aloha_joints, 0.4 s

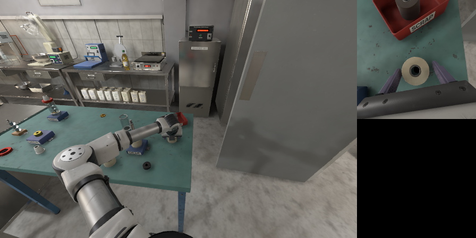R joints -47 91 98 105 114 66 -60, 831 -57 24, 46 -5 -89, -9 -100 1, 79. Torso joints 637. Base. Camera 256 -13 593, 79 -12 -60, -14 -99 0
[-0.819, 1.592, 1.704, 1.839, 1.998, 1.161, -1.040, 0.72, 0.637, 0.000, 0.000, 0.000]

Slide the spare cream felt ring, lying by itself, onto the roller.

[-0.819, 1.592, 1.704, 1.839, 1.997, 1.161, -1.039, 0.45, 0.637, 0.000, 0.000, 0.000]
